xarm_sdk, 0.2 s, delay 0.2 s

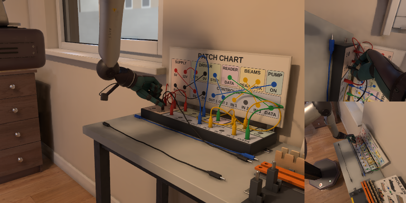R 602 41 64, 46 -67 -59, 82 57 -1, 0, tips 16 37 124, 16 58 126, 6 45 64, -10 43 57, -22 42 52. Base. Camera -98 -701 332, 64 73 -25, 75 -66 1
arm.set_servo_cartesian([602.3, 41.4, 64.4, -179.3, 54.0, 125.6])
arm.set_gripper_position(0)
arm.move_thumb(15.7, 37.0, 124.1)
arm.move_index(15.6, 58.0, 126.1)
arm.move_middle(6.3, 44.7, 63.8)
arm.move_ring(-10.0, 42.9, 56.9)
arm.move_little(-21.8, 41.8, 51.8)
base.move(0.0, 0.0, 0.0)

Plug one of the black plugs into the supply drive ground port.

arm.set_servo_cartesian([599.2, 39.9, 51.8, -178.5, 53.8, 126.3])
arm.set_gripper_position(3)
arm.move_thumb(21.5, 68.6, 108.4)
arm.move_index(23.3, 23.6, 107.6)
arm.move_middle(6.3, 44.6, 62.9)
arm.move_ring(-10.0, 43.0, 55.8)
arm.move_little(-21.5, 41.8, 51.7)
base.move(-0.1, 0.0, 0.0)
